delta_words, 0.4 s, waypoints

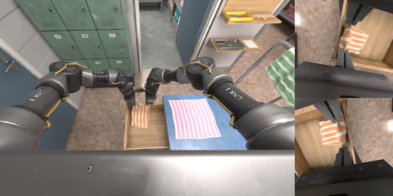R -1 729 408, -16 99 -1, -5 0 100, 3. L -93 729 404, 18 98 1, 5 0 -100, 3. Base. Head 0 58. Camera 1624, 0 85 53, 100 0 0

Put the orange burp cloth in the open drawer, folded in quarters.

R left 7 down 79 near 89 tipaway 4 cw 6 tipleft 1 open 1 L left 8 down 78 near 80 tipaway 4 cw 6 tipleft 2 open 2 B500500500 E500500
